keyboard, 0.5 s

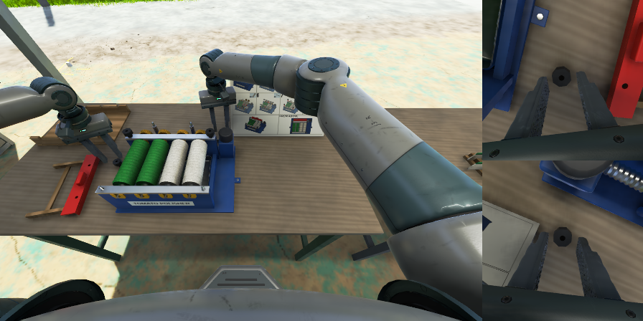R -85 516 580, 0 100 -1, -96 0 -26, 40. L -482 518 417, 0 100 0, -89 0 -45, 40. Base. Head 0 52. Camera 566, 0 79 61, 100 0 0

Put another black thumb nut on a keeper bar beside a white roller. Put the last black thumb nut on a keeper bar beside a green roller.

R> f2 w1 q1 z8 L> d1 f3 z8
